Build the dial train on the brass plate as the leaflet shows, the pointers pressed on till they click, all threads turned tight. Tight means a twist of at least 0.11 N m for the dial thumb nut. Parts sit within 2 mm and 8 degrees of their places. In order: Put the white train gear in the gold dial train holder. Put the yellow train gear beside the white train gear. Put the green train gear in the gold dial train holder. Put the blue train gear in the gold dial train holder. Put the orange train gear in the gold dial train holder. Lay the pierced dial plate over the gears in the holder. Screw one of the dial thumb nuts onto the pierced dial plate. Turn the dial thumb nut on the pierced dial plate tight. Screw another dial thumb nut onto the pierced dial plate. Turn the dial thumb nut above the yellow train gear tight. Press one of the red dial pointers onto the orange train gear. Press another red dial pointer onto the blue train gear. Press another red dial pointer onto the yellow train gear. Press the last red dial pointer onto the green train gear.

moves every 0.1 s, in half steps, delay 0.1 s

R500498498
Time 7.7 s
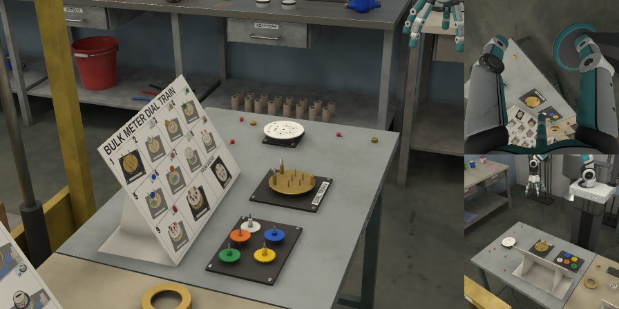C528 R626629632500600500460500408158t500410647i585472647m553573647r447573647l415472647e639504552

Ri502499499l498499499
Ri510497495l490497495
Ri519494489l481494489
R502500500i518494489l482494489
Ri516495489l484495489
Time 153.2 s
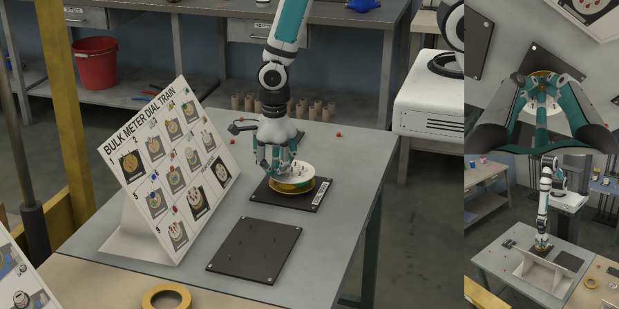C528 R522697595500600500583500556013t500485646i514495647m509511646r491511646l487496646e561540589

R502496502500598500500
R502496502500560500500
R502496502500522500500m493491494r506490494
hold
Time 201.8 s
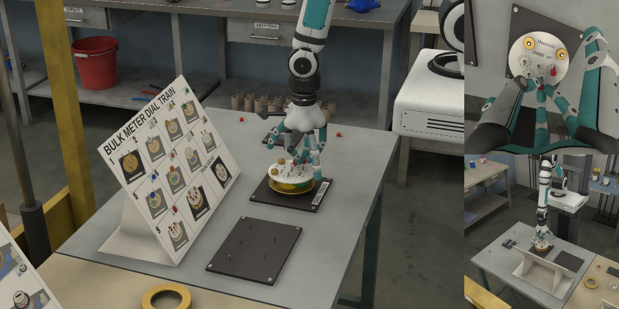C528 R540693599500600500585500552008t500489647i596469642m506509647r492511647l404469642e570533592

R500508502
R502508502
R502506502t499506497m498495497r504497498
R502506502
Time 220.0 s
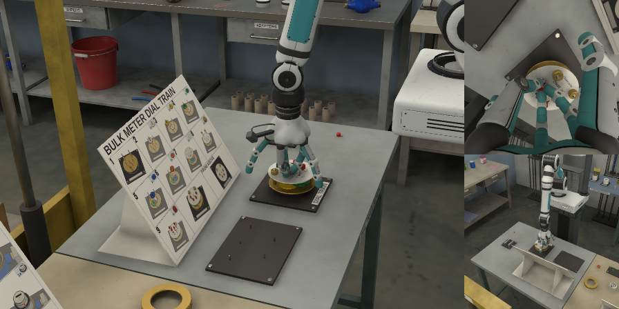C528 R530697592500600500544500590006t500491646i590471645m506509645r493511646l411471645e563538587

R504498501t500499500m500501500r501500500
Rr500501500
R502498502t500500499m500501499
Rt500500499m500501499r499501499
R502496500t500498499m502502499r498502499
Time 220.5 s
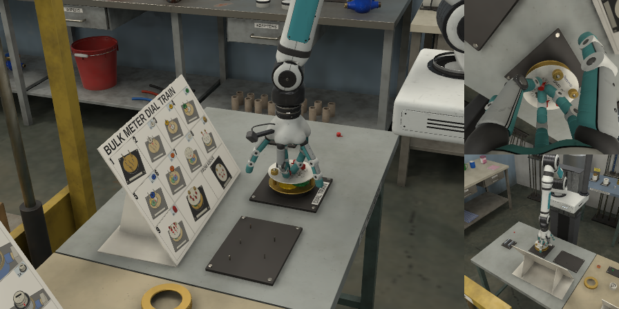C528 R530697592500600500544500590011t500488646i590471645m507511645r492513647l411471645e563538587

R504494499t500496499m503503500r497503499
Rr498502500
R502496502t500496501i510496494m501502501l490497494
Ri513496492r500500501l484495491
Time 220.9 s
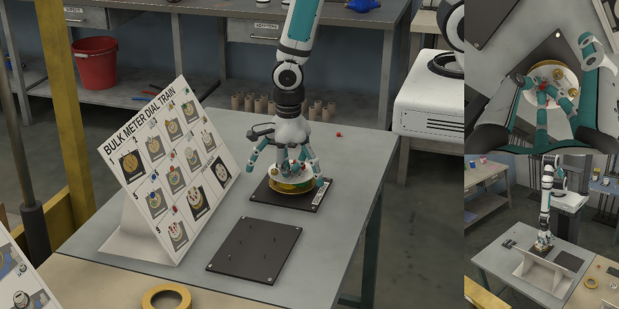C528 R530696591500600500544500590017t500485645i590471645m510513645r490515646l411471645e564537587

Ri513496492m500501501
Ri511496492m501500501l489496492
R502496502i508497494l491497493
R502486502i507498495l493498494
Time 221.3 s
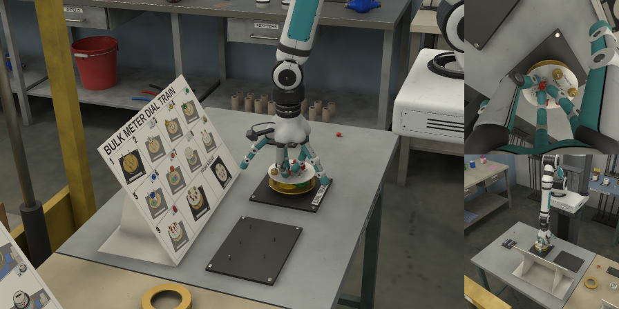C528 R530696592500600500544500590019t500483646i605466635m510514646r490515647l394466635e564537587

R505476503500498500500l495498496
R513472520500486500500i504499497
R525474543500470500500i503499498l497499497
R536480561500450500500l498500498
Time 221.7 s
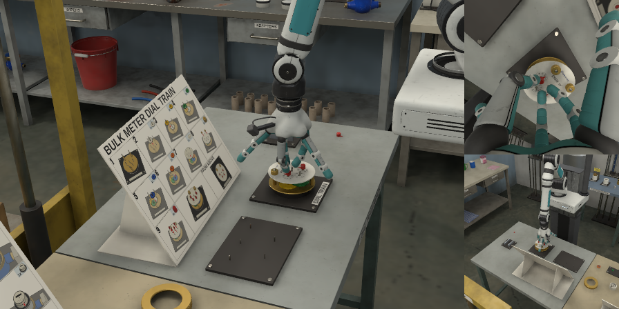C528 R533691596500600500534500594019t500483646i612464630m511514647r490515647l389464631e569533589

R540486573500434500500l498500498
R542492572500424500500
R539496569500420500500l497499497
R536498565502418500500i502499498
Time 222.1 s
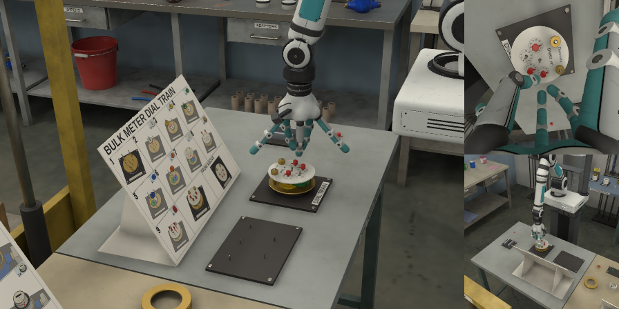C528 R540689609500600500488500599019t500483646i611464631m511514647r490515647l389464631e575531598

R536498563502418500500
R536500559500418500500
R533500558500418500500i500500499
R531500558502418500500
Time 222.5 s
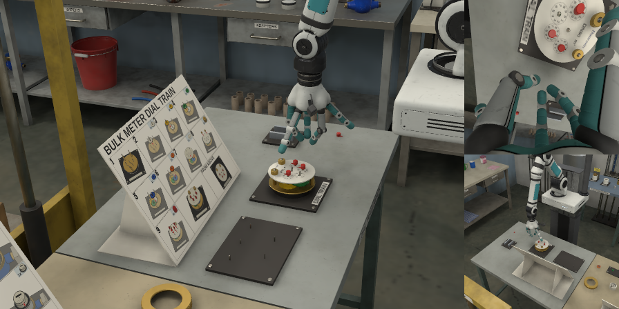C528 R547689623500600499433500574019t500483646i613463629m511514647r490515647l388464630e579531606

R533502556502418500500
R533502556502416500500
R533502558502414500500i500500501
R534502560502414500500
